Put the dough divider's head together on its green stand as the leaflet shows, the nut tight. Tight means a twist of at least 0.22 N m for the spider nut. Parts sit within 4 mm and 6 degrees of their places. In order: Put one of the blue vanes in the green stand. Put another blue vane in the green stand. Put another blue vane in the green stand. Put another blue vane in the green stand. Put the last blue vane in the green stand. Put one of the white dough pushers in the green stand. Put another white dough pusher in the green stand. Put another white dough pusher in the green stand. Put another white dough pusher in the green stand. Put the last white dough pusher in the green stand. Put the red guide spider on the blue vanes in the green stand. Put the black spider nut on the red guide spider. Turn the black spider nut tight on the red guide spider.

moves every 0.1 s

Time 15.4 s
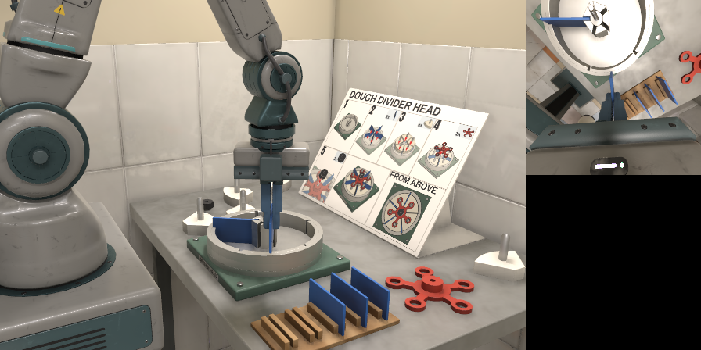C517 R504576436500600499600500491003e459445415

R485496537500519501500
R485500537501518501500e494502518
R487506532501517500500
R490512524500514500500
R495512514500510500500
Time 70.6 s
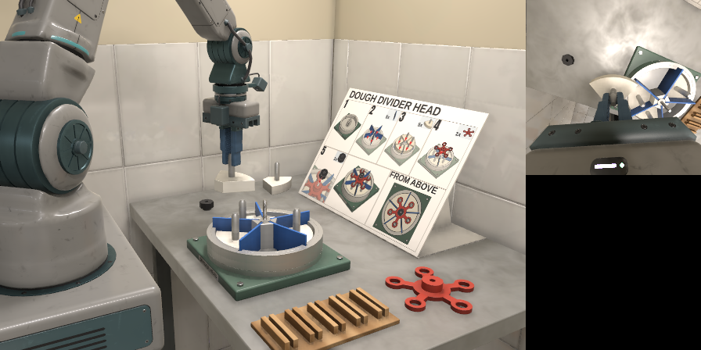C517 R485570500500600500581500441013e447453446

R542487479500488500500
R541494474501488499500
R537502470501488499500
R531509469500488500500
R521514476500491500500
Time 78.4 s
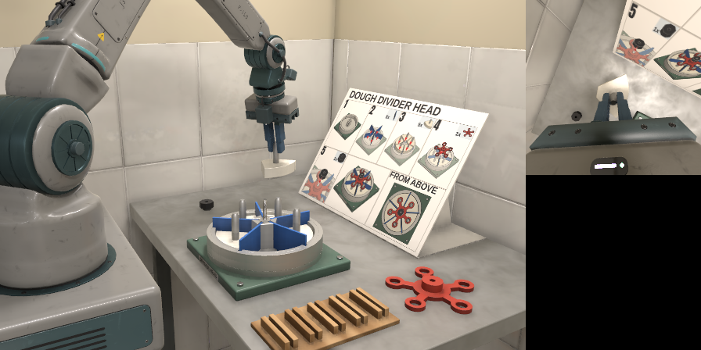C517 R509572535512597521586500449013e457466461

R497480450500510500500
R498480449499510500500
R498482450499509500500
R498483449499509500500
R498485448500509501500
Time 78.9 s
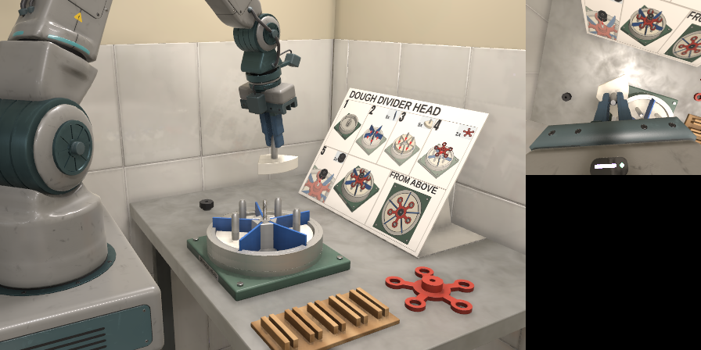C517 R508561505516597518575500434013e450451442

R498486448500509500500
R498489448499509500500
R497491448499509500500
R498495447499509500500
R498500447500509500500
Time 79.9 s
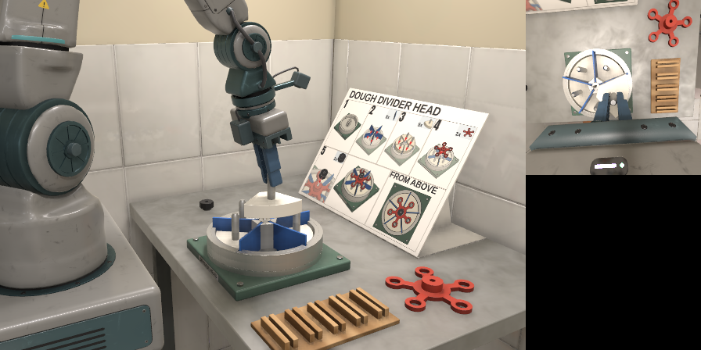C517 R506567454521597512548500412013e445442418

R500520494499503500500
R500509498
R499502500500500500500
hold
hold
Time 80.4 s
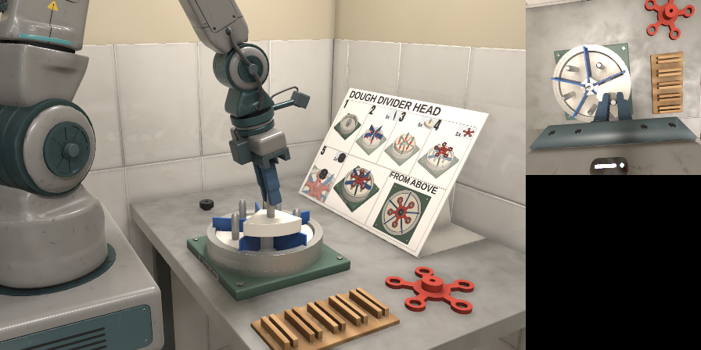C517 R505573452522597511546500411013e448443422

R501501500500501500500
R501503500
R500506500
R500508500
R500509502
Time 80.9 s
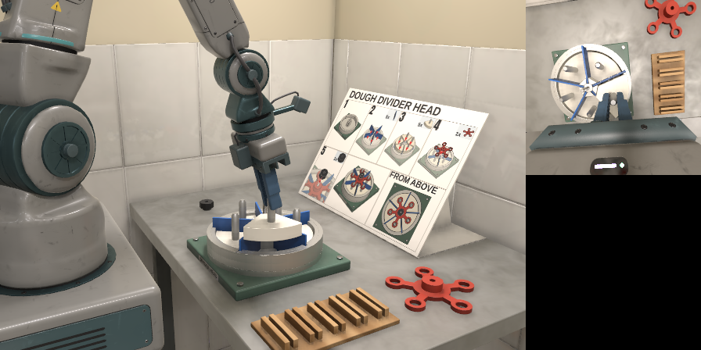C517 R506575452522597511545500411013e450444424

R499510503
R499511502
R500513500
R500516500
R500517500
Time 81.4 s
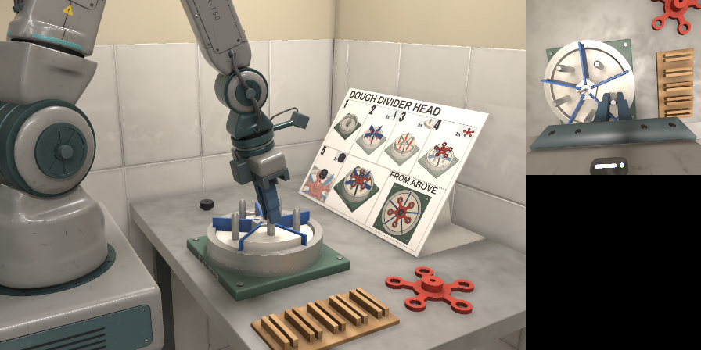C517 R505583453522597511545500411013e456447428

R500513499
R500509499
hold
R500501500
hold
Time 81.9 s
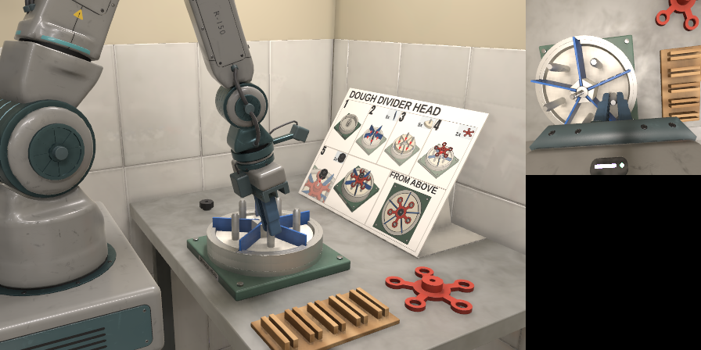C517 R505587453522597511545500411013e461449430

hold
R500500500501500500531
hold
R500500500500500500500
hold
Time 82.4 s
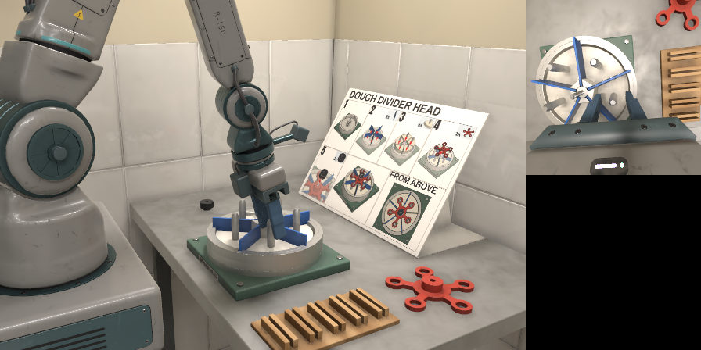C517 R505587453522597511545500411044e462449429

R500498500
R501489499
R504480499
R520481495e491495495
R537489491e509502497
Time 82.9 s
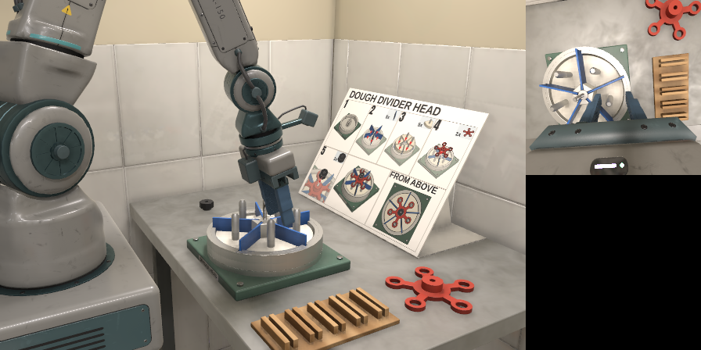C517 R511580452522597511545500411044e457447427

R547499489499500502500e525509500
R549505487498500504500e534514504
R549508488497501505500e537518507
R549510488497501506500e538521507
R549513487497500506500e538524507
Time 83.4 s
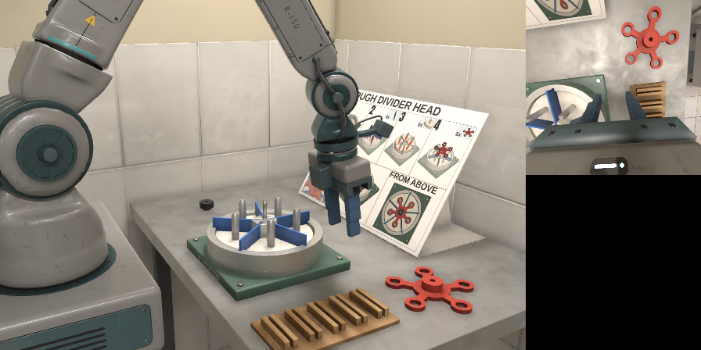C517 R538584445513599507544500410044e474455429

R548514487497500505500
R547515487497500505500
R547516488497500506500
R546519488497501506500
R543521489498501505500
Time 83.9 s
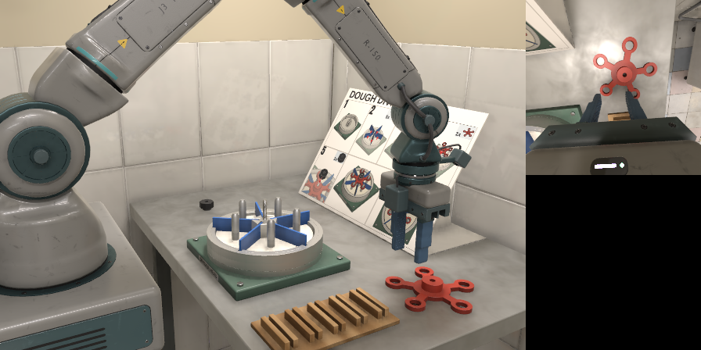C517 R564593438501600501544500410044e496472433

R533520491499500502500
R522517494
R511510498500500500500
hold
R500500500
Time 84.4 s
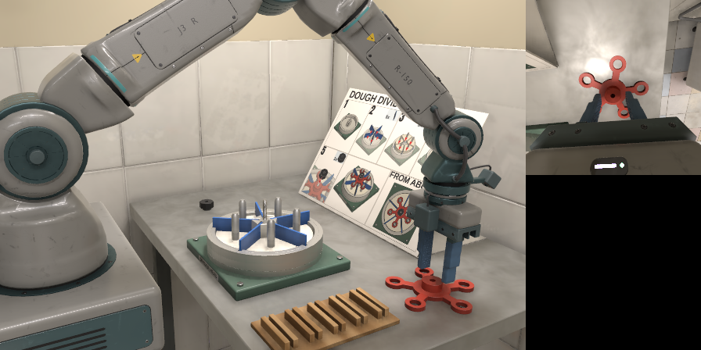C517 R572599436500600500544500410044e505483432

hold
hold
hold
R499504500
R498508500
R498511500
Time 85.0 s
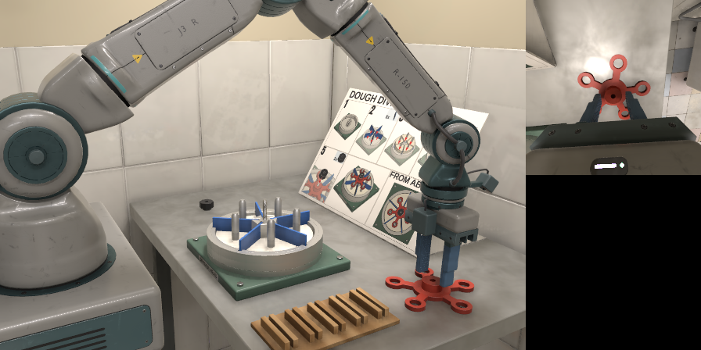C517 R571601436500600500544500410044e505484432

R499511499
R500509499
R500506500
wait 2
R500500500
hold
R500500500500500500460
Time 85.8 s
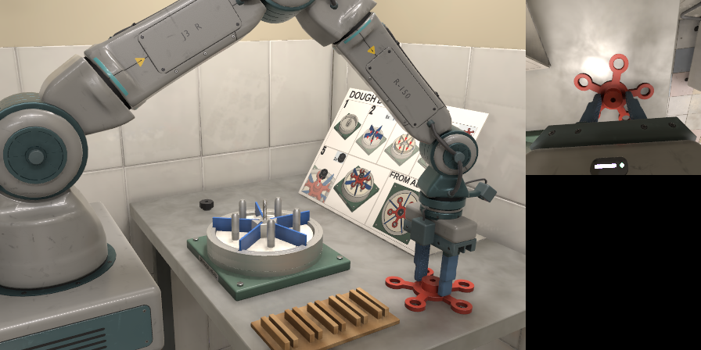C517 R571605436500600500544500410044e507486432

R500500500500500500460
R500500500500500500460
R500500500500500500490
R500498500500499500490
R497486501500496500490
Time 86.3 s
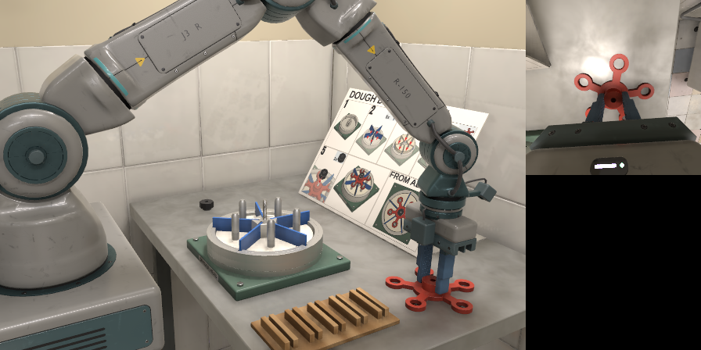C517 R571604436500600500545500411031e506486432

R491473504500493500500
R480465509500489500500
R471464514500486500500
R465466516500485500500
R461470517500486500500
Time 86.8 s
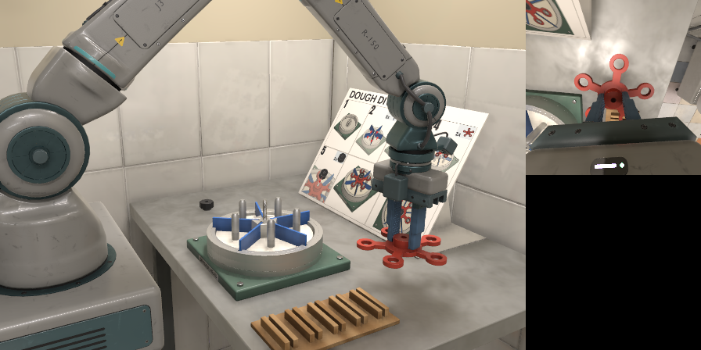C517 R557586442501600500564500423031e494470431

R459474518500486500500
R458476519499485501500
R457478520499485501500e466477502
R457480520500485500500
R456482520500485500500
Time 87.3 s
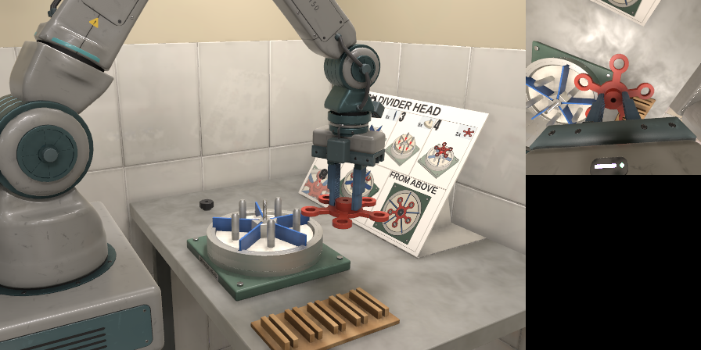C517 R534574453501600500583499444031e475456431

R456484520500485501500
R455487521500485501500
R454490521500485500500
R455494520500486500500
R458499519500487501500
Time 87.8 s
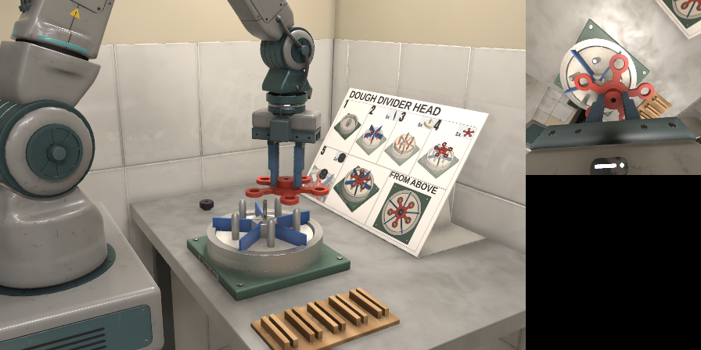C517 R509569464501600500595499469031e460448428

R469507514500489501500
R481513509500492500500
R492510504500496500500
hold
hold
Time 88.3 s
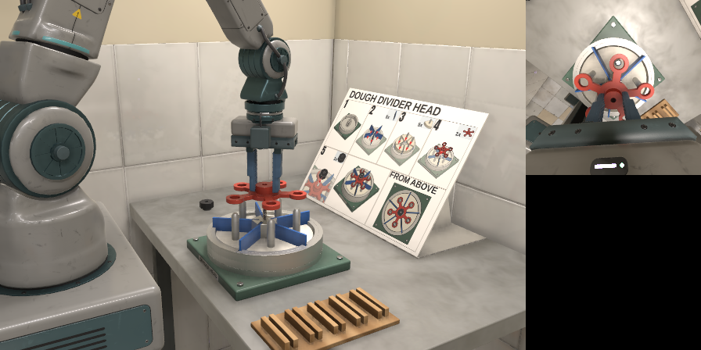C517 R502573468500600500598500479031e458448429

hold
R501501499
R501504499
R500506499501500501500
R500507500
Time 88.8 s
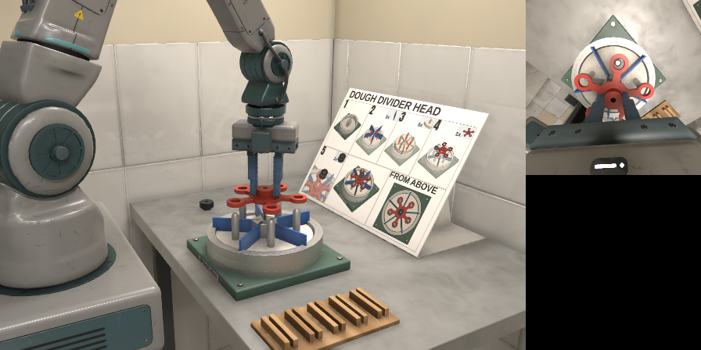C517 R502575468499600501598501479031e459449430

R500505499500500500500
hold
hold
R500499500
R500500500
R500504500
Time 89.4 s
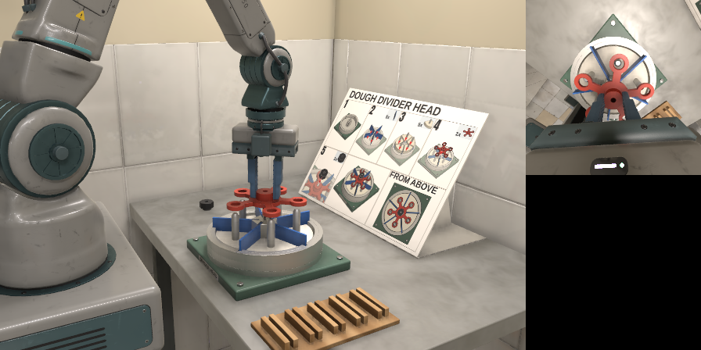C517 R502577467500600501598500479031e460449431

R500508500
R500509500
R500510500
R500511500
R500512500
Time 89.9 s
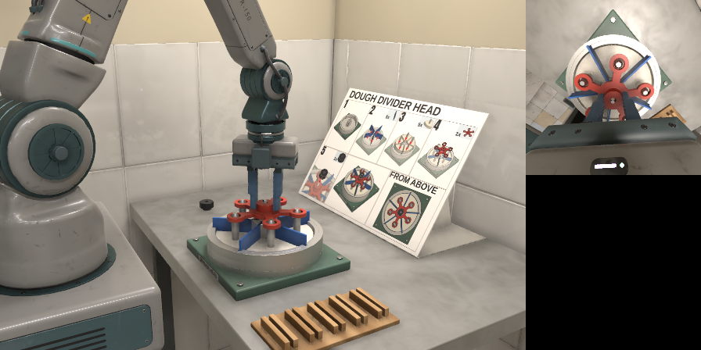C517 R502582468500600500598501479031e463451434

R500509500
R500506500
hold
R500500500
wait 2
R500501500500500500514
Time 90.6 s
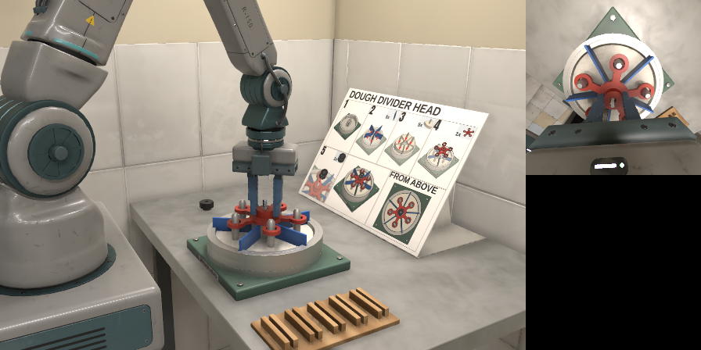C517 R502585468500600500598500479031e465453435

R500500500500500500513
hold
hold
R499492502
R496479506500499500500
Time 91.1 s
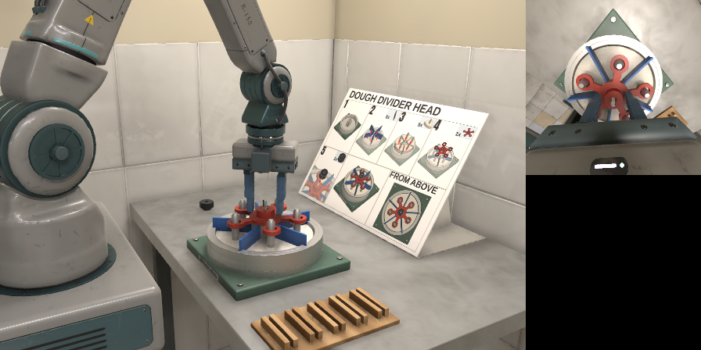C517 R502582468500600500598500479044e464452435

R490474517500496500500
R483479532500492500500
R478490544500489500500
R476501548500487500500
R476508547500487500500e495512529
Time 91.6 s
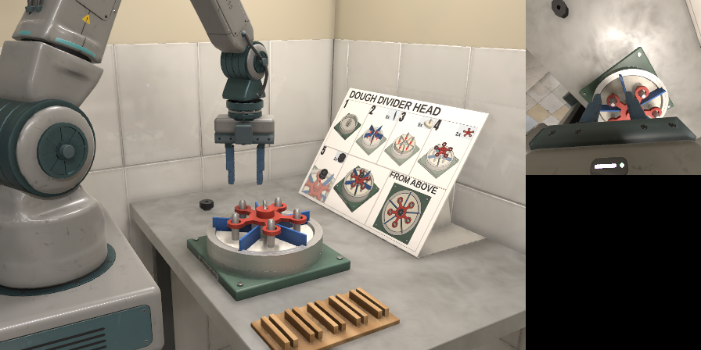C517 R492576488500600500600500497044e458451438

R476512547500488500500
R476515547500488500500
R477518546500488500500
R477519545501487500500
R477521544501487500500
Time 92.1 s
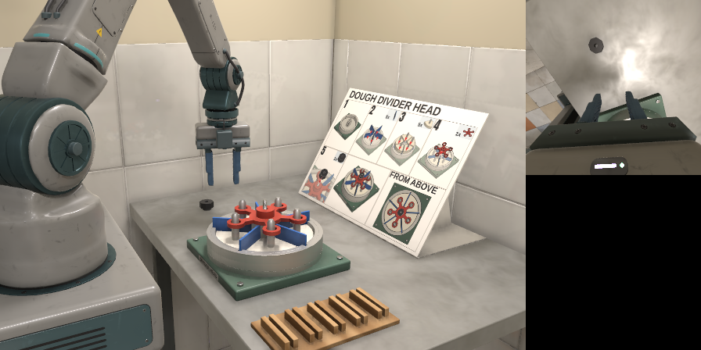C517 R478585514500600500598500521044e456461456

R477523543500488500500
R479526542500488500500
R482525536501490500500
R487523525501494500500
R492516514
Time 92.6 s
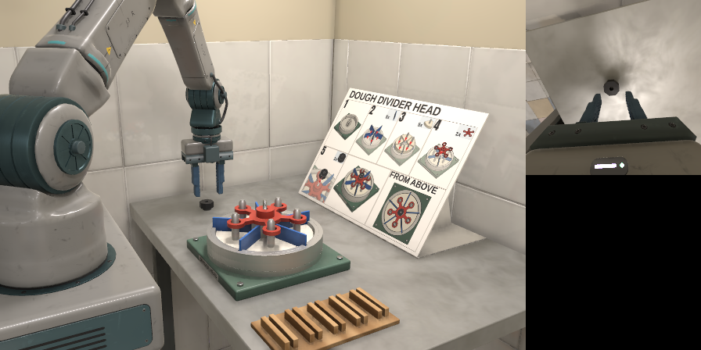C517 R469599532500600499593500537044e454476471

R497507506
R500501501
hold
hold
R499504500
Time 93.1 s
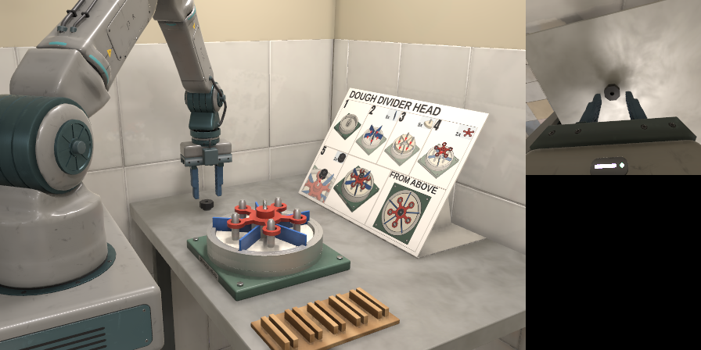C517 R468600533500600500593500537044e454478473

R498509499
R498513499
R499513500
R500510500
R500506500
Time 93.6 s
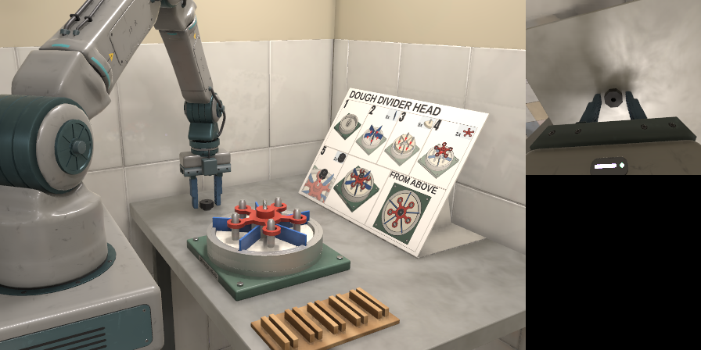C517 R468606533500600500593500537044e454481475

R500503500
hold
hold
hold
R500499499500500500460
R500500499500500500460
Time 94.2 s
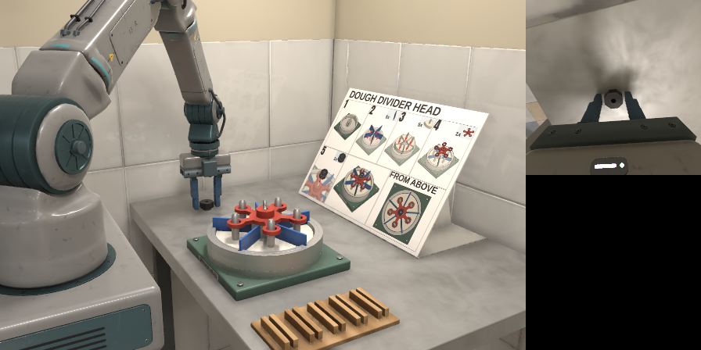C517 R468606533500600500593500537031e454482475

R500500500500500500469
hold
R502493497500497500500
R504480492500493500500
R508470484500488500500
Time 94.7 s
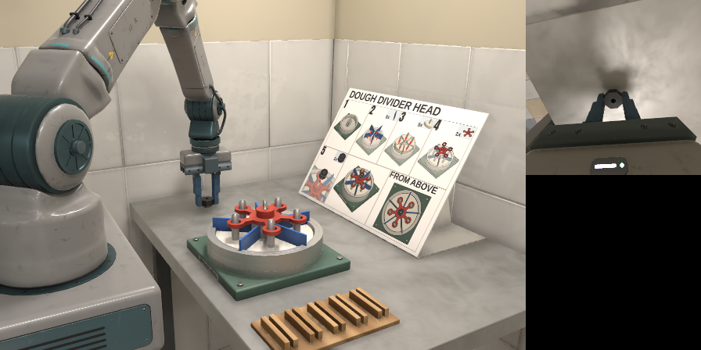C517 R469602531500600500591500541031e455479473

R513468475500484500500
R517470468500483500500
R518472464500482500500
R519474462500481500500
R520476462499482500500e507477467
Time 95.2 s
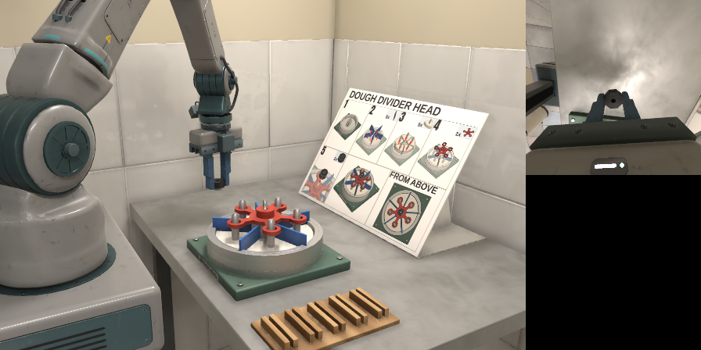C517 R477586514500600501573499569031e461463455

R521478462499482500500e506480467
R520480461500482500500e506481466
R521481460500482500500
R521483459499482500500
R521485459499482500500
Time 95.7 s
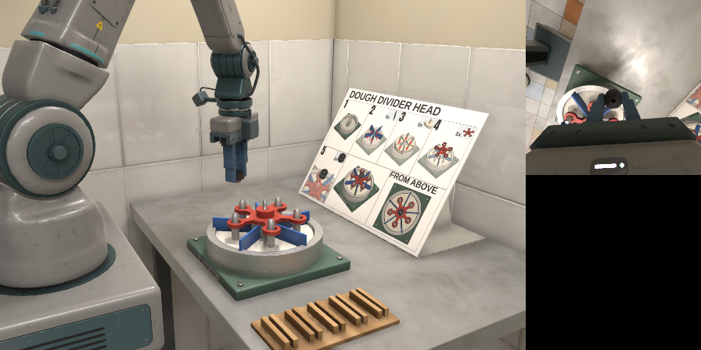C517 R489575493500600500545500589031e464453437

R521486459500482500500
R522489458500482500500
R522494457500482500500
R518502464499484501500
R513510476499487500500
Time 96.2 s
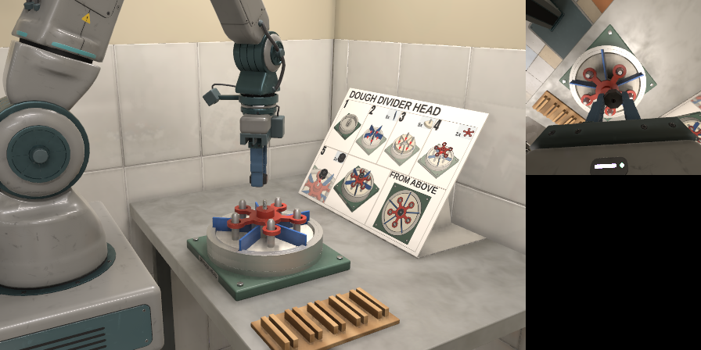C517 R500571471500600500514500599031e466448421

R507512488500492500500
R503506495500496500500
hold
hold
R500500501
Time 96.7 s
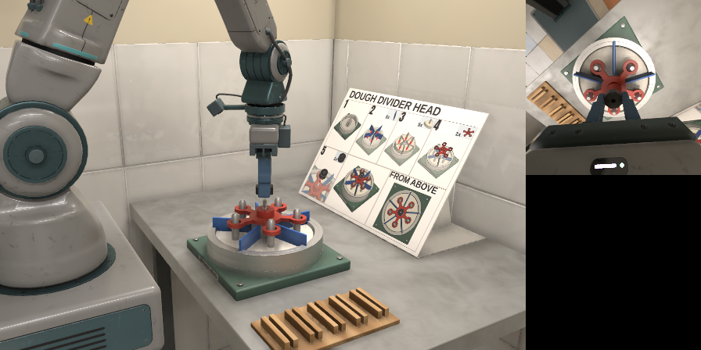C517 R502574467500600500505500600031e468449421

hold
hold
hold
R500501500
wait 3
R500501501500501500500
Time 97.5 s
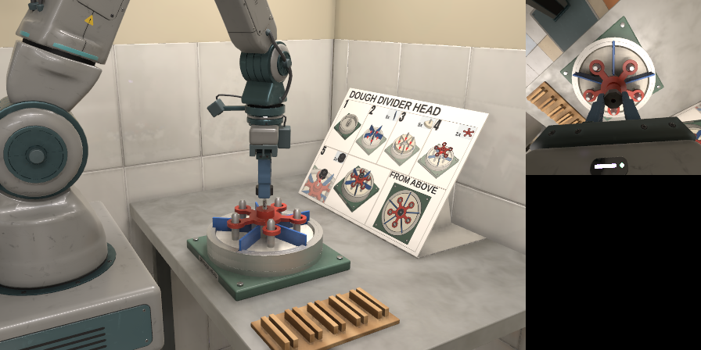C517 R502575468500600500506500600031e468449421

R500503501
R501505501
R500506500
R500507500
R500508500
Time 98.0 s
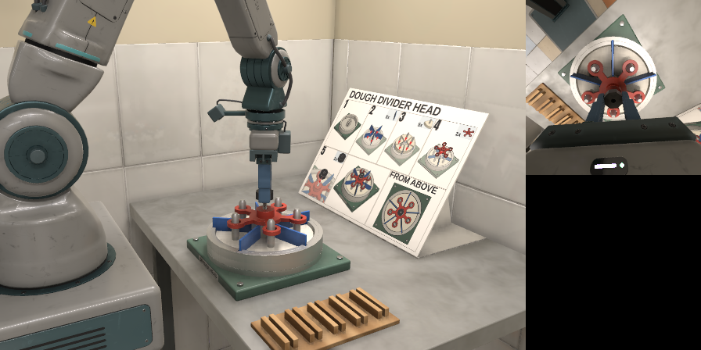C517 R502578468500600500507500600031e470450423

R500507500
R500505500
hold
R500503501
hold
hold
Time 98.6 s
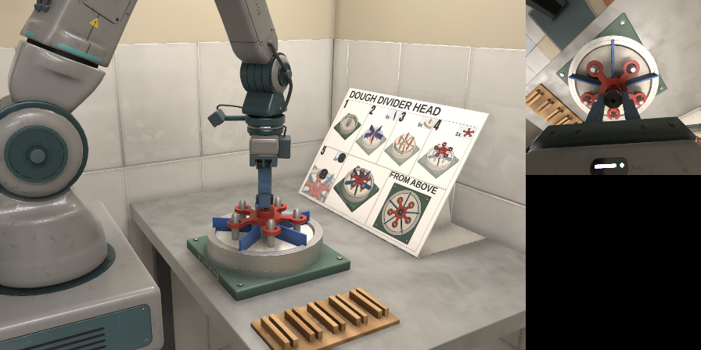C517 R502579468500600500507500600031e471451423

R500503501500523500500
R500503501500546500500
R500503501500554500500
R500503501500555500500
R500503501500555500500
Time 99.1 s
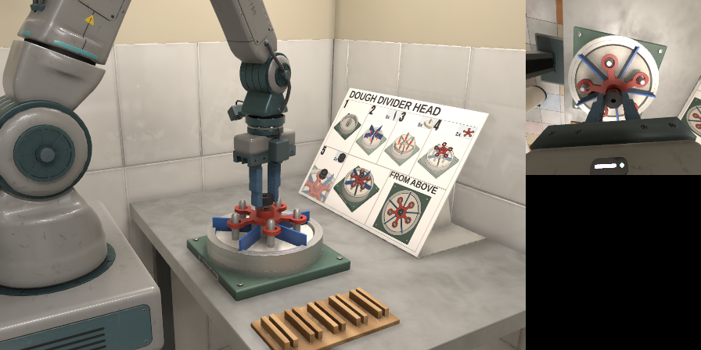C517 R502579468500600500579500561031e467450427

R500503501500555500500
R500503501500556500500e488501515
R500503501500556500500
R500503501500555500500
R500503501500555500500
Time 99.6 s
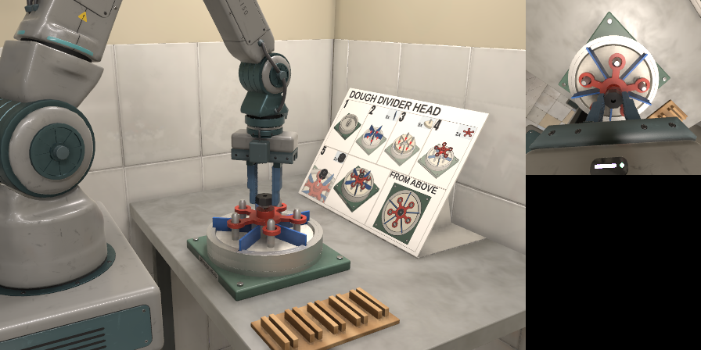C517 R502579468500600500593500464031e461450433

R501503501500556500500
R501503501500556500500
R501502501500555500500
R501502501500555501500
R501502501500556501500
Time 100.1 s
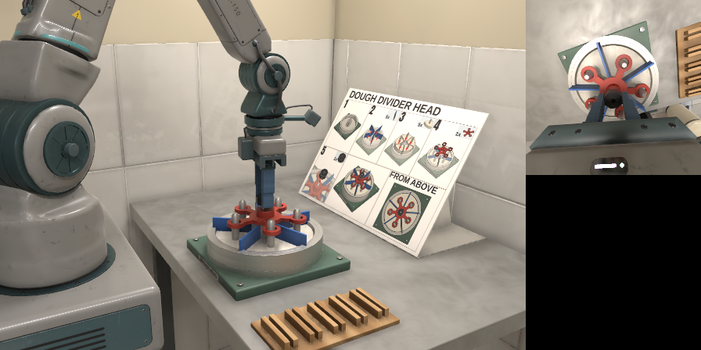C517 R502579468500600500516500401031e456451439

R501502501500556501500
R501502501500556501500
R501502501500555501500e488507518
R501502500500555501500
R501502500500556501500
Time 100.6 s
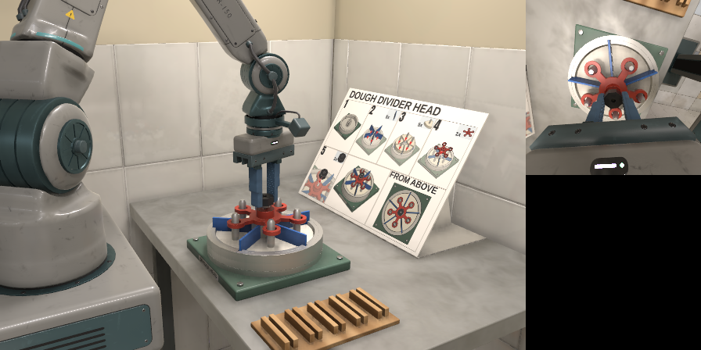C517 R502579468500600500423500436031e449453446

R501502500500556501500
R500502501500555501500
R500502501500555501500
R500502501500552501500
R500502500500533501500
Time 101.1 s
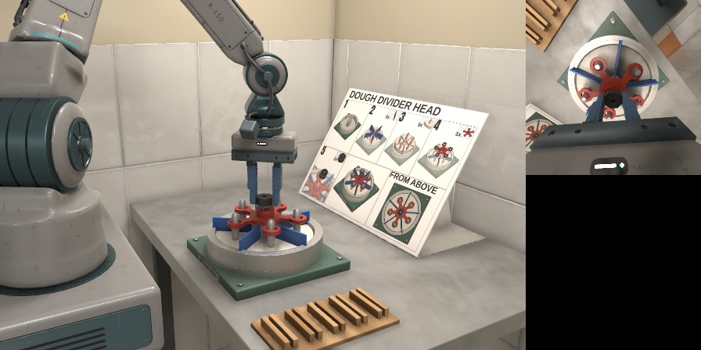C517 R502579468500600500404500527031e442457454

hold
hold
hold
R500502500500500501515
R500502501500500501511
hold
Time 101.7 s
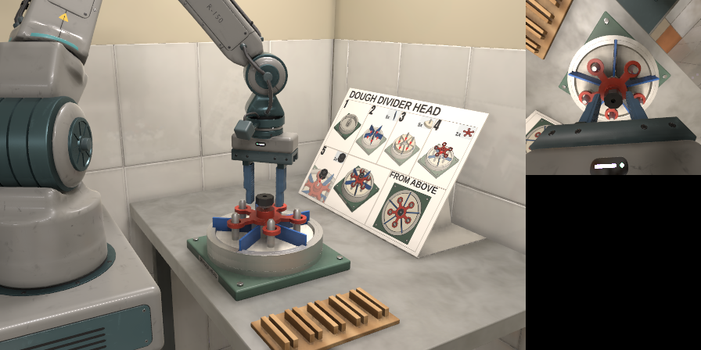C517 R502580468500600500405500531042e441458456

hold
R500500499500489500500
R500500499500468500500
R500500499500453500500
R500500500501449500500
